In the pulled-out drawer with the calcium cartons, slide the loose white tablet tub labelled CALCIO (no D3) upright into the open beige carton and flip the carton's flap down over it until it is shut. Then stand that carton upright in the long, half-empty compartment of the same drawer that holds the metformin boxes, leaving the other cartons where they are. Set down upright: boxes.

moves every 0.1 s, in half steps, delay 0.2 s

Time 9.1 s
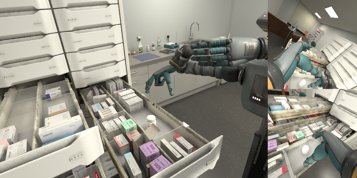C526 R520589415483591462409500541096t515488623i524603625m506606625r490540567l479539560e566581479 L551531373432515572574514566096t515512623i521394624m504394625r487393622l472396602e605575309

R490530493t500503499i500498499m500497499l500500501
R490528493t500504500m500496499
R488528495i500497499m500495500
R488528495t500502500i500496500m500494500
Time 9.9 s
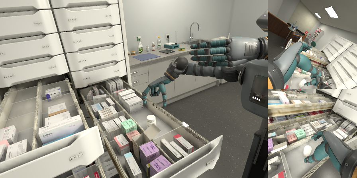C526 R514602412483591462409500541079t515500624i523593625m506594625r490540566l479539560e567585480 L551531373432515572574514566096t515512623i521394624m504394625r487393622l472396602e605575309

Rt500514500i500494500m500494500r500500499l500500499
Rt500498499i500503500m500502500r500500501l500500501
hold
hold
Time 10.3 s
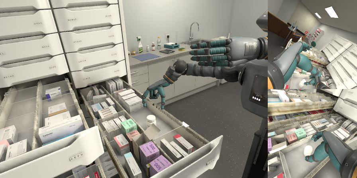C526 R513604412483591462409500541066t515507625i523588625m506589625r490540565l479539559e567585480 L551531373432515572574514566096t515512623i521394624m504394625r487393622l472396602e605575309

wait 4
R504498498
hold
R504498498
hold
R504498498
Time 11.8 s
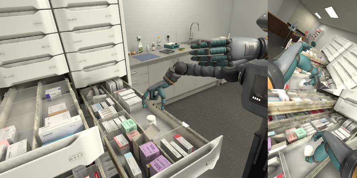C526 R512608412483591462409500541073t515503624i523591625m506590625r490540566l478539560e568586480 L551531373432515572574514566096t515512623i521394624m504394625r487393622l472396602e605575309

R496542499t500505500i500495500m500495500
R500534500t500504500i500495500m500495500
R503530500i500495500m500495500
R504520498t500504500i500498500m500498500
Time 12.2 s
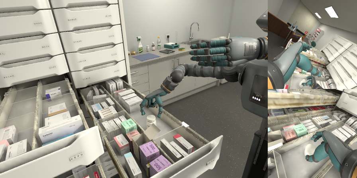C526 R510618412483591462409500541063t515508624i523586625m506587625r490541566l479539560e569588481 L551531373432515572574514566096t515512623i521394624m504394625r487393622l472396602e605575309

R504508498t500508500i500496500m500497500r500500498l500500498
Rt500502500i500499500m500499500r500499500l500500499
Rt500499500l500500501
Rt500503500i500495500m501495500r500500501l500500501
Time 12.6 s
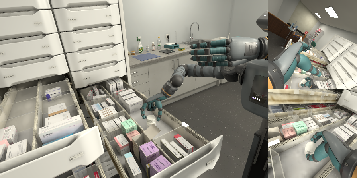C526 R510622412483591462409500541053t515515624i523582625m506583625r490541565l479539559e570588481 L551531373432515572574514566096t515512623i521394624m504394625r487393622l472396602e605575309

Rt500509500i500489500m501489500
Rt500511500i500488500m500488500
Rt500501500i500499500m500499500
Rt500505499i500500499m500500499r500500499l500500499
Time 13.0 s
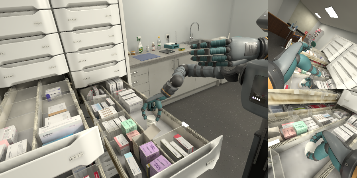C526 R510622412483591462409500541041t515519624i523575625m507575625r490540566l479539560e570588481 L551531373432515572574514566096t515512623i521394624m504394625r487393622l472396602e605575309

Rt501510498i500498499m500499499r500500497l500500497
Rt501511498i500496499m500496499l501500497
Ri499493500m500494499r500500497
Rt501509499r500500497l501501498
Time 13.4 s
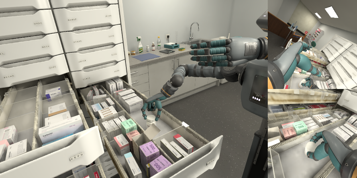C526 R510622412483591462409500541039t515521624i524575625m507575625r490540564l479539558e570588481 L551531373432515572574514566096t515512623i521394624m504394625r487393622l472396602e605575309

Rt501510498i499493499l501500498
Rr500500497l500500498
R503486500i500495499r500500497l500500498
R503468500
R503444500r500501497l500501498
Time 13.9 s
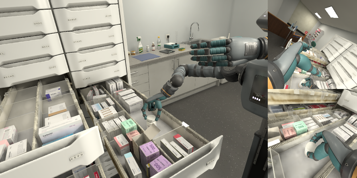C526 R510622412483591462409500541039t515520624i523574625m507574625r490540560l479539555e570588481 L551531373432515572574514566096t515512623i521394624m504394625r487393622l472396602e605575309

R504422498
R498410493
R491410483500498500500r499501499l500501499
R473430465
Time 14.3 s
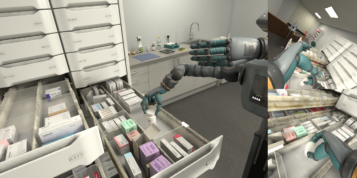C526 R510608412482591462409500541039t515521624i524574625m507574625r491541557l479540552e566586478 L551531373432515572574514566096t515512623i521394624m504394625r487393622l472396602e605575309

R453456444500498500500
R447478430500496500500r500501499l500501499
R449490422
R461494421499498501500
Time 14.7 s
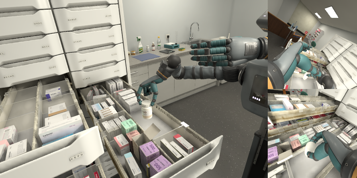C526 R503595404484591461408500540038t515521624i524574625m507574625r490542557l478541552e557587466 L551531373432515572573514566096t515512623i521394624m504394625r487393622l472396602e605575309

R476498422500498503500
R493502424500498503500
R509504425499498501500
R514504434e492490455
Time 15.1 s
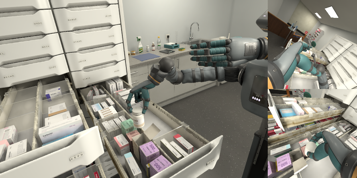C526 R494594385485591461407500537038t515521624i524574625m507574625r490542556l478542551e549585445 L551531373432515572574514566096t515512623i521394624m504394625r487393622l472396602e605575309

R512502454e494484468
R507500474
R505500491
R504498498
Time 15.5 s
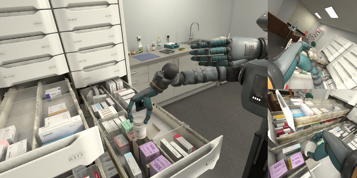C526 R495595373485591461407500537038t515521624i524574625m507574625r490542556l478542551e548583439 L551531373432515572574514566096t515512623i521394624m504394625r487393622l472396602e605575309

hold
hold
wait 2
R504508501
R503518503
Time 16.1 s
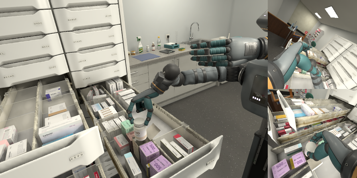C526 R496595372485591461407500537038t515521624i524574625m507574625r490542556l478542551e548583438 L551531373432515572574514566096t515512623i521394624m504394625r487393622l472396602e605575309

R503520503
R504520501
R503526500
R503532500
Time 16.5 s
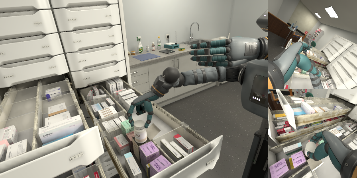C526 R496600372485591461407500537038t515521624i524574625m507574625r490542556l478542551e548585439 L551531373432515572574514566096t515512623i521394624m504394625r487393622l472396602e605575309

R503540500
R504546498
R506542500
R504534501t501508499i499496499m500496499r500501500
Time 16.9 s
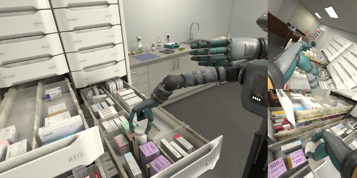C526 R496609372485591461407500537038t515521624i524574625m507574625r490542556l478542551e549590441 L551531373432515572574514566096t515512623i521394624m504394625r487393622l472396602e605575309

R503520500t500503500i500498500m500499500r500501500
Rt500499500i500501500m500501500r500499500
Rt500499500i500502500m500502500r500499500
Rt500498500i500502500m500502500
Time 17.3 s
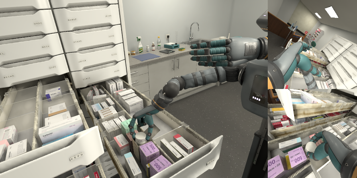C526 R496614372485591461407500537040t515519624i524574626m507575625r490543556l478542551e550592442 L551531373432515572574514566096t515512623i521394624m504394625r487393622l472396602e605575309

Rt500498500i500503500m500503500
Rt500497500i500503500r500499502l500499502
Rr500500504l500498503
Rl500498503
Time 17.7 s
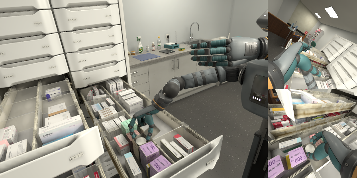C526 R496614372485591461407500537045t515517624i524578625m507577625r490542556l478542551e550592442 L551531373432515572574514566096t515512623i521394624m504394625r487393622l472396602e605575309

Rt500499500m500502500r500500503l501499502
Rl501500502
hold
Rm499501500
hold
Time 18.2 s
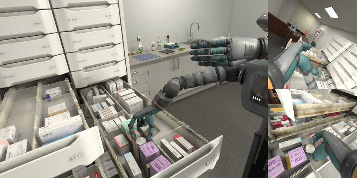C526 R496614372485591461407500537048t515516624i524579625m507578625r490541561l479540555e550592442 L551531373432515572574514566096t515512623i521394624m504394625r487393622l472396602e605575309

hold
R504478504500494503500t500497500i500502500m500503500r500500502l500500501
R508458510502488504500i500503500m500504500r500499503l500499502
R513450512503486506500t500495500i500505500m500505500l500499503
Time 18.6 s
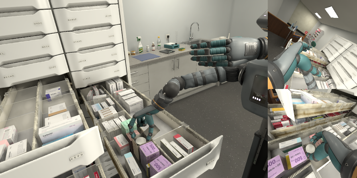C526 R496612372485591461406499535049t515515624i524579625m506579625r490541561l479540555e550591443 L551531373432515572574514566096t515512623i521394624m504394625r487393622l472396602e605575309

R522454517502484507500t500497500i500502500m500502500r500499503
R538464526503478508500t500495500i500505500m500504500
R553480534505474510500t500497500i500502500m500501500l501500501
R548510533503474511500t500494500i500506500m500505500r500500501
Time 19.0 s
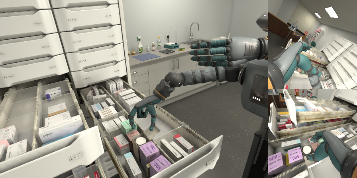C526 R499604376485591460403495524057t515511624i524583625m506583625r490540565l478539558e550588447 L551531373432515572574514566096t515512623i521394624m504394625r487393622l472396602e605575309

R532534524502474510500t500498500i500502500m500502500
R505542510503476508500t500494500i500505500m500506500l500500501
R478538494505480507500t500498500i500502500m500502500
R462512479503484506500t500496500i500504500m500504500
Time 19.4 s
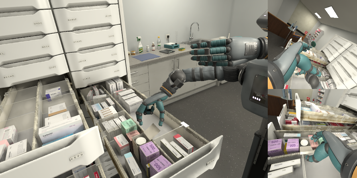C526 R506608382486591460401486502067t515506624i524588626m506588625r490540566l479539559e556590463 L551531373432515572574515566096t515512623i521394624m504394625r487393622l472396602e605575309

R456484471500486506500
R455470473500486506500
R456470474503486506500
R452482473503490506500
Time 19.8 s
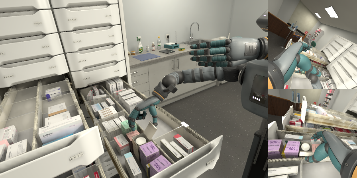C526 R496607377487591460402482490074t515502624i524591626m506592625r490540566l479539560e554590458 L551531372432515572573514566096t515512623i521394624m504394625r487393622l472396602e605575309

R452498473500492506500
R461512478
R471520484
R480524490
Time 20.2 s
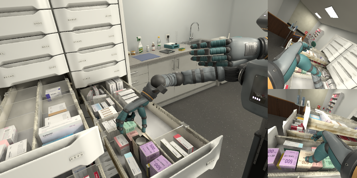C526 R486607371488591460404479483074t515502624i524592626m506592625r490540566l479539560e551589449 L551531373432515572573514566096t515512623i521394624m504394625r487393622l472396602e605575309

R488524492
hold
R503502500
hold
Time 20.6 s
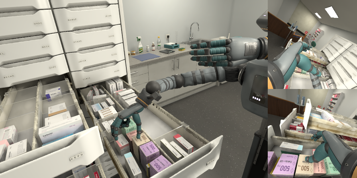C526 R482611370487591460404479483074t515502624i524592626m506592625r490540566l479539560e551590447 L551531373432515572574514566096t515512623i521394624m504394625r487393622l472396602e605575309

R504498498
R506496500
R517494505501498499500
R530490508501494496500
R534494510502486491500e502500510
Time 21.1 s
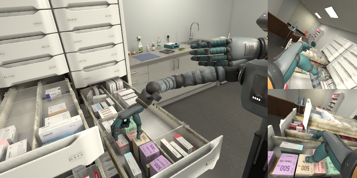C526 R483611370488591460404479483074t515502624i524592626m506592625r490540566l479539560e551590448 L551531373432515572574514566096t515512623i521394624m504394625r487393622l472396602e605575309

R534502507504478487500e502502504
R534506504505474486500
R533506503505476486500
R526502502502480489500
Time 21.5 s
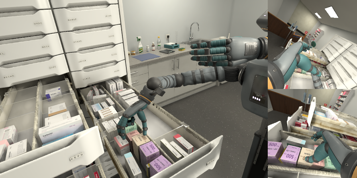C526 R491611372502592462406488468074t515502624i524592626m506592625r490540566l479539560e551590451 L551531373432515572574514566096t515512623i521394624m504394625r487393622l472396602e605575309

R518500500501486493500
hold
hold
hold
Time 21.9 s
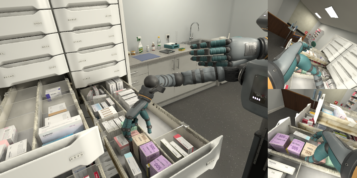C526 R495612372511593464409494458074t515502624i524592626m506592625r490540566l479539560e551589451 L551531373432515572574514566096t515512623i521394624m504394625r487393622l472396602e605575309

R508506500500496500500
R513516501500494500500t500502500i500498500m500498500
R511520502t501505500l500500499
R507520501500498500500t500503500m500498500l500499500
R503522500t500502500l501500500
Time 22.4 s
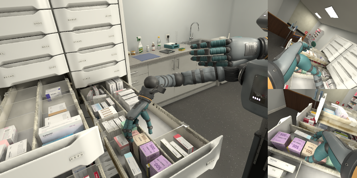C526 R496614373512592464410495456073t515503624i524591626m506591625r490540566l479539560e552591452 L551531373432515572574514566096t515512623i521394624m504394625r487393622l472396602e605575309

R503520500t500506500i500496500m500496500r500500498l500500499
R504510498t500501500i499500500m500499500r499500500l500501500
Rt500499500i500499500m500499500
Rt500497500r500500501l500500501
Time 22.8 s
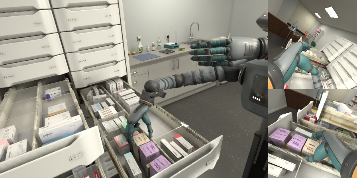C526 R496619373513592464411495455065t515508624i524588626m506588625r490540565l479539559e553592453 L551531373432515572574514566096t515512623i521394624m504394625r487393622l472396602e605575309

Rt500503500i500498500m500497500
Rt500510500i500492500m500492500
Rt500512500i500489500m500488500
Rt500504500i500489500
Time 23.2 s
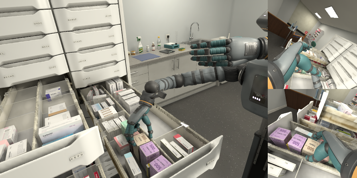C526 R496619373513592464411495455064t515508624i524587626m506587625r490540566l478539560e553592453 L551531373432515572574514566096t515512623i521394624m504394625r487393622l472396602e605575309

Rt500499500i500501500m500501500
Rt501506500i499500500m500500499r500500499l501500499
Rt501511499i499500499m500500499r500500497l501500497
Rt501510499i500497499m500497499
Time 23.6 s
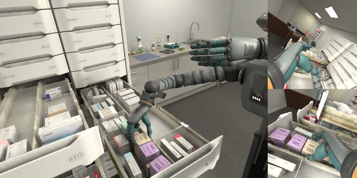C526 R496619373513592464411495455055t515511624i524581626m506581625r490540566l478539560e553592453 L551531373432515572574514566096t515512623i521394624m504394625r487393622l472396602e605575309

Rt500508499i500495499m500495499r500500497
Ri500494500m500494499r500500497l501500497
hold
R503496500t500508499m500495500r500500497
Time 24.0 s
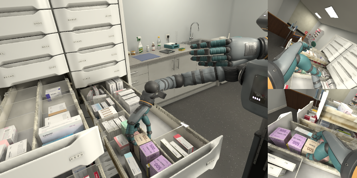C526 R496619373513592464411495455053t515514624i524582625m506581625r490540562l479539556e553592453 L551531373432515572574514566096t515512623i521394624m504394625r487393622l472396602e605575309

R503480500r500500497l500500498
R504458498
R504438498
R506424500i500496500r500501498l500501498
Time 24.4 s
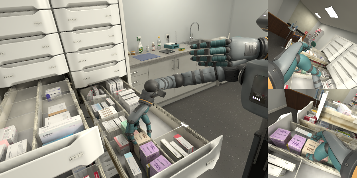C526 R496615373513592464411495455053t515513624i524581625m506580625r491540559l479539553e552591452 L551531373432515572574514566096t515512623i521394624m504394625r487393622l472396602e605575309

R509418502
R515424508
R535446529r499501499l500501499
R556470551
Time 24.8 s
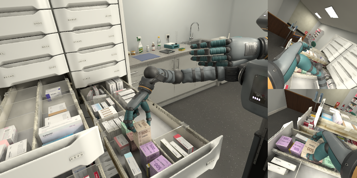C526 R497598374512592464411495455053t515513624i524581625m506581625r491540557l479540552e550584451 L551531373432515572574514566096t515512623i521394624m504394625r487393622l472396602e605575309

R563490568
R559500578r500502499l500501500
R547508583
R534512585
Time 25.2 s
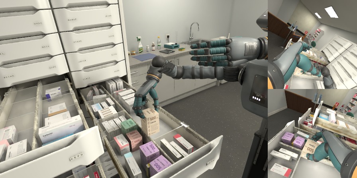C526 R509595388512593464411494456053t515513624i524581625m506581625r490541556l478541551e557583467 L551531373432515572574515566096t515512623i521394624m504394625r487393622l472396602e605575309

R525528577
R519544563
R512560538
R506568514
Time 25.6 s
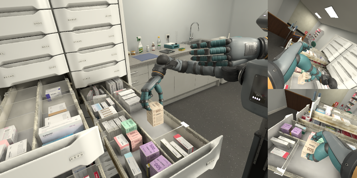C526 R514601405512592464411494455053t515513624i524581625m506581625r490543556l478542551e570580483 L551531373432515572574515566096t515512623i521394624m504394625r487393622l472396602e605575309

R503556500
R503540500
R503518500
hold
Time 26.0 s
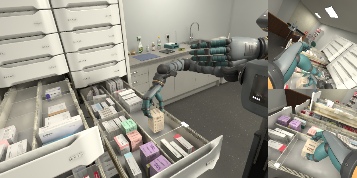C526 R514614407513592464411495455053t515513624i524581625m506581625r490543556l478542551e574580486 L551531373432515572574514566096t515512623i521394624m504394625r487393622l472396602e606575309

R504498498
hold
R504500498
R503508500
R503516500
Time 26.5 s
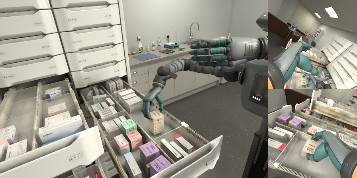C526 R515614407513592464411495455053t515513624i524581625m506581625r490543556l478542551e574580486 L551531373432515572574514566096t515512623i521394624m504394625r487393622l472396602e605575309

R504520501
R503518500
R503510500
hold
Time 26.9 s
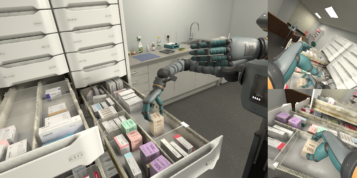C526 R515618407513592464411495455053t515513624i524581625m506581625r490543556l478542551e574580486 L551531373432515572574514566096t515512623i521394624m504394625r487393622l472396602e605575309

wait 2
Rt501505500i500498500m500498500
Rt499500500i499500500m499500500
Rt500499500i500501500m500501500
Rt500498500i500502500m500502500
Rt500498500i500502500m500502500
R504500498t500497500i500503500m500503500
Rt500494500i500506500m500506500r500500503l501498502
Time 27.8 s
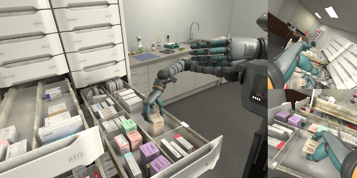C526 R515619407513592464411495455056t515511624i524583626m506582625r490543556l478542551e574581486 L551531373432515572574514566096t515512623i521394624m504394625r487393622l472396602e605575309

Ri500505500r500499504l500499503
Rm500504500r500498507l501498506
Rl500499504
R503490500t500498500i500501500m500502500r500500504
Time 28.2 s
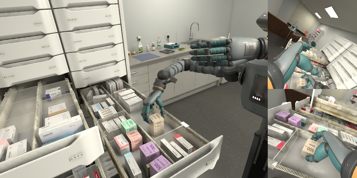C526 R515619407513592464411495455068t515506624i524589626m506588625r490541560l478540554e574581486 L551531373432515572574514566096t515512623i521394624m504394625r487393622l472396602e605575309

R503474500r500500502l500500502
R506456500t500497500i500503500m500503500r500500502
R511442499500500503500
R523434505499500507500r500500502l500500501
